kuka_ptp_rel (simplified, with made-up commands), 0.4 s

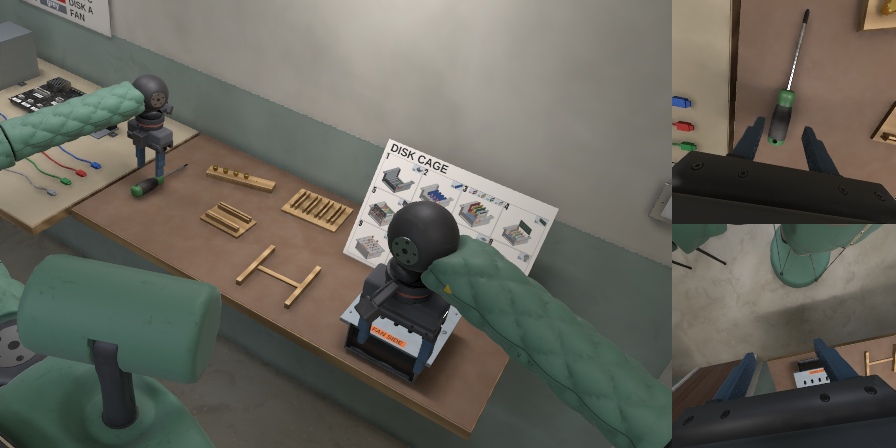R joints 133 60 -81 137 -40 103 -97, 361 -212 343, 0 0 -100, -4 100 0, 80. L joints 96 76 -88 91 92 -100 -162, 719 661 69, -6 0 -100, 4 -100 0, 52. Torso joints 502. Base. Camera -243 -410 1034, 70 37 -61, 55 -82 13

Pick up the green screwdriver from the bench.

L: PTP_REL {A1 -0.86, A2 0.20, A3 -0.05, A4 0.17, A5 -0.50, A6 1.20, A7 -0.10}
